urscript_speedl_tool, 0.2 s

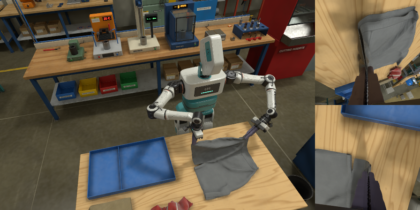R 209 1162 782, 0 100 -2, -24 2 97, 2. L 619 1242 870, -70 61 -38, 31 -22 -92, 4. Base. Camera 1386, -3 70 71, 100 4 0

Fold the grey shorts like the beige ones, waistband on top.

speedl(in_tool([0.000, -0.094, 0.043, 0.17, -0.01, 0.00]), a=5) # right
rq_move(255) # right
speedl(in_tool([0.041, 0.083, 0.047, -0.08, 0.01, -0.55]), a=5) # left
rq_move(246) # left
set_base([0.000, 0.000, 0.00])
